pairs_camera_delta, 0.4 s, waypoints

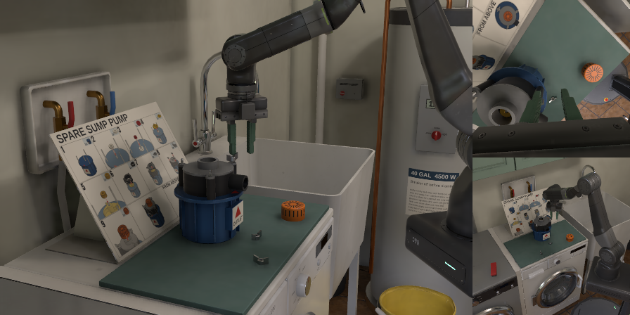R 12 -20 1330, 0 96 27, 94 -9 33, 32. Camera 530, -1 -96 -27

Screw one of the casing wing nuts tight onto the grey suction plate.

position x=+14 y=+7 z=-23 rotation rx=+0.0 ry=-6.1 rz=-1.7 grip=-1
